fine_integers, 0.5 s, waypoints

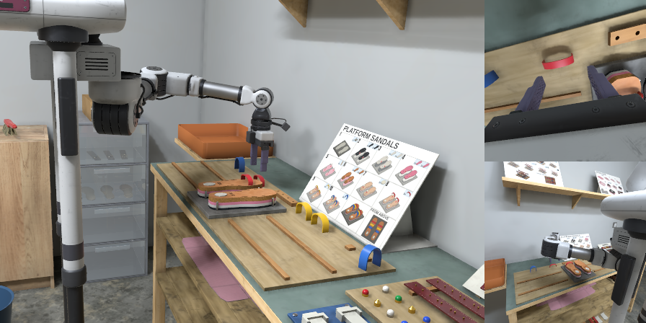R 732 158 83, 0 0 -100, 0 -100 0, 73. Base. Camera 50 -1341 508, 37 90 -25, 93 -37 6
73182,15766,8314,31397,-76,-42,7333,0,0,0

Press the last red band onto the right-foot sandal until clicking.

74264,17094,6673,31486,-75,87,7333,-19,13,-1
